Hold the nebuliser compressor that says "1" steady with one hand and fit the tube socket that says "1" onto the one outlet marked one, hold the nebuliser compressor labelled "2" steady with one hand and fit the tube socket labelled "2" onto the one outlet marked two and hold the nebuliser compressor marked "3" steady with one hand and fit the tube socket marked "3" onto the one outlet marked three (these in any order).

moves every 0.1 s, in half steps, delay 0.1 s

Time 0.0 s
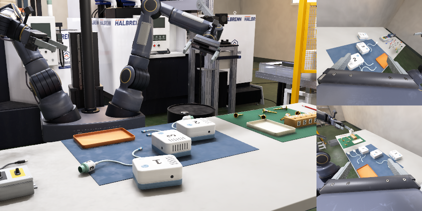C514 R413529587592538490492493401110e337500667 L541541630460538417409469529110e493491695

hold
L500508494503502494500
L498522485508506483500
L496540472514510472500
L497554465520514464500
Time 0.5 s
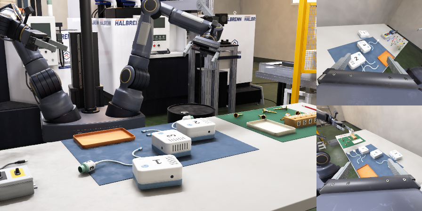C514 R413529587592538490492493401110e337500667 L541544628461544419408475531110e493491695

L497564459524518459500
L497566456525520458500
L497564456525522458500
L498562460525524461500
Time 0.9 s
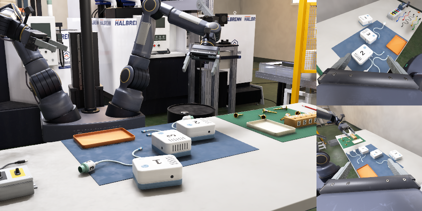C514 R413529586592538490492493401110e337500667 L540557619467567433409496540110e495491694

L498562460527526462500
L500562459528528463500
L500562459528528466500
L498562460528530469500
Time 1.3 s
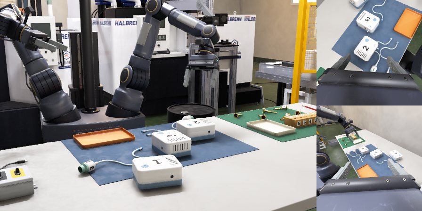C514 R413529586592538490492493401110e337500667 L540570611477585454419509558110e500492688

L500560462530532470500
L500560462531532472500
L500558462531532475500
L497558462533534476500
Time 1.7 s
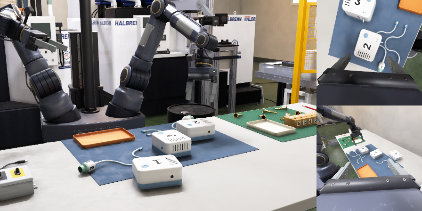C514 R413529586592538490492493401110e337500667 L540583602487597477437510577110e506494676

L498552466530530482500
L499540475523524486500
L499524486514516491500
L498508493507508495500
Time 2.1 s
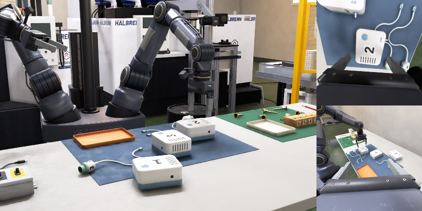C514 R413529586592538490492493401110e337500667 L540593596497600499454500589110e509498659

hold
L500498503
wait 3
L499498504
hold
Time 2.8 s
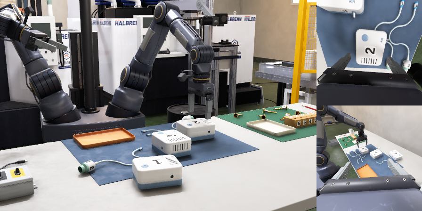C514 R413529586592538490492493401110e337500667 L540594595498600500456499590110e510499656

R497498503
L499498501
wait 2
Le513504509
Le526508519
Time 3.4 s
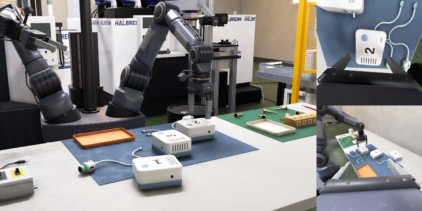C514 R413529586592538490492493401110e337500667 L540594595498600500456499590110e509498657

Le531512523
Le531512520
Le531514520
Le531516520
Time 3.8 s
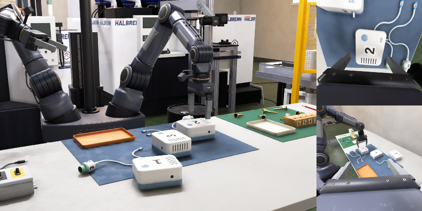C514 R413529586592538490492493401110e337500667 L540594595498600500456499590110e515501660

Le532518518
Le532518518
Le533520520
Le535524518
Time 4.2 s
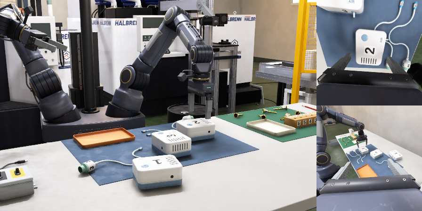C514 R413529586592538490492493401110e337500667 L540594595498600501456499590110e522504664

Le535526518
Le538528518
Le538532518
Le540538518
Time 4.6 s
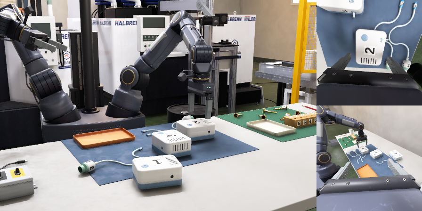C514 R413529586592538490493493401110e337500667 L540593595498600500456499590110e531511669

Le542542517
Le543546515
Le544552514
L497500503e543558509
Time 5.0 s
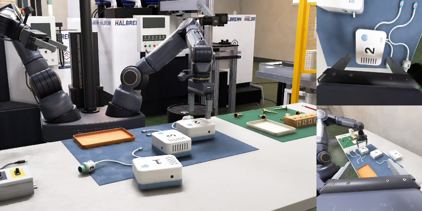C514 R413529586592538490493493401110e337500667 L540593595498600500456499590110e537518671

Le541564508
Le540568504
Le538572500
Le527554497
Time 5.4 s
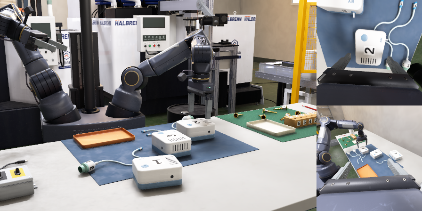C514 R413529586592538490492493401110e337500667 L540594596498600500456499590110e546531673

hold
L499498501
hold
hold
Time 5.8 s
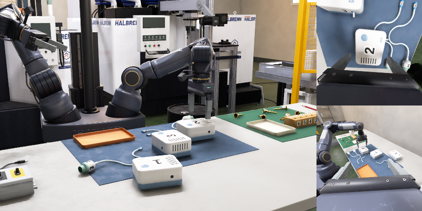C514 R413529586592538490492493401110e337500667 L540594596498600500456499590110e550537673

L497500500
L497504500
L497518500499500501500
L497530500
L499542501e511526499
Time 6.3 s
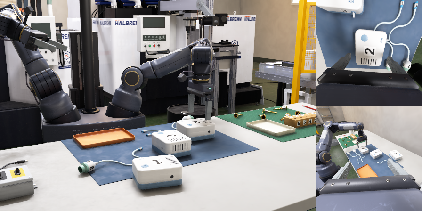C514 R413529586592538490492493401110e337500667 L540596595498600500456499590110e550539673

L497548503e513530498
L496552502
L497548500
L499534501
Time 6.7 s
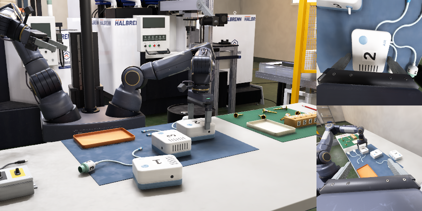C514 R413529586592538490492493401110e337500667 L540605595497600500456499590110e552543673

L499518501
L499504501
L499500501
hold
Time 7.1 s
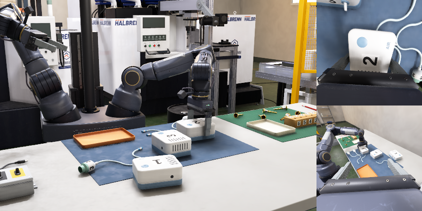C514 R413529586592538490492493401110e337500667 L540610595497600500456499590110e553545672

L499498501500500500460
L499498501500500500460
L499498501500500500460
hold
L500498500500500500460
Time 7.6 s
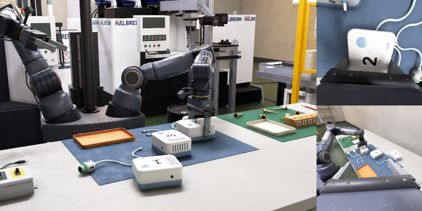C514 R413529586592538490492493401110e337500667 L540610595497600500456499590100e553545672

L500498500500500500490
L500498500500500500490
L500494500499500499490
L503488500499498499500
L515476498499490499500
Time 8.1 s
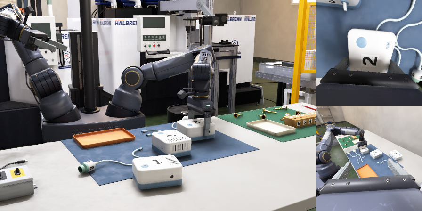C514 R413529586592538490492493401110e337500667 L540610595497600500456499590100e552545672

L528470496500480497500e497492500
L541478494500472497500
L542500492500470497500
L529512494499480499500
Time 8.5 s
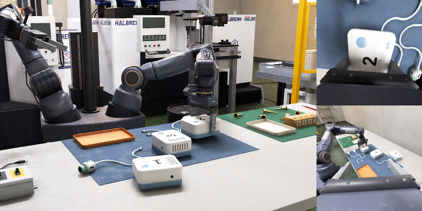C514 R413529586592538490492493401110e337500667 L545607594499600500445499584100e552544672

L510516498
L500510503
L497506503500500500510
hold
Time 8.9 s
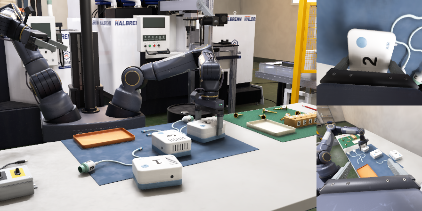C514 R413529586592538490492493401110e337500667 L549610594500600500438500578100e552545672

R499500501
hold
hold
hold
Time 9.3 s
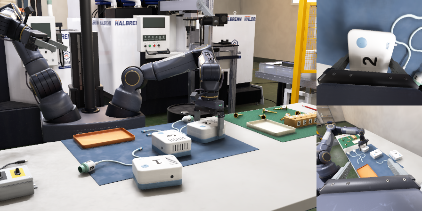C514 R413529586592538490492493401110e337500667 L549610593500600500438500578110e552545672

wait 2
L499496501
L499486501
L499472501
L499454501e494484503
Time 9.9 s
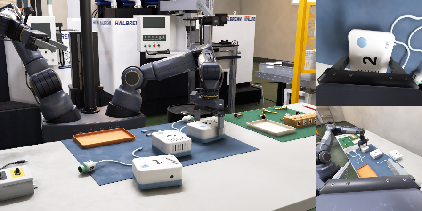C514 R413529586592538490492493401110e337500667 L549609594499600500438500578110e552545671

L499440501e492478503
L499434501e489472501
L499438501e490474499
L499460501
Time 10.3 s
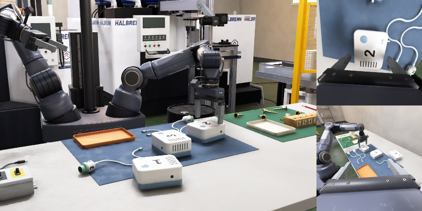C514 R413529586592538490492493401110e337500667 L549597593500600500438500578110e551540672

L499484501
hold
hold
hold
R507508498489494503500 L491500492499512499500
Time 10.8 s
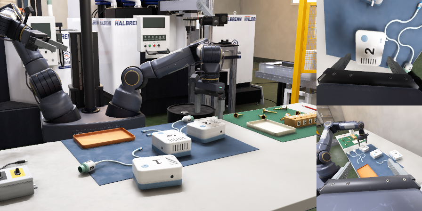C514 R413529586592538490492493401110e337500667 L549594593499600500438500578110e550538672

R515518495475488510492 L479500478497528497500
R528532487460478517500 L466500460496548496500
R536542484447470522487 L457500447494562495500e501520455
R542548481442464522500 L451500439493570493500e499524445
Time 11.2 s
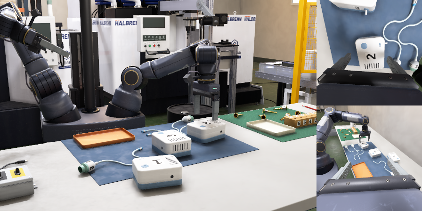C514 R417534584590544492505472404110e337499663 L544594588501600498459503591110e550538668

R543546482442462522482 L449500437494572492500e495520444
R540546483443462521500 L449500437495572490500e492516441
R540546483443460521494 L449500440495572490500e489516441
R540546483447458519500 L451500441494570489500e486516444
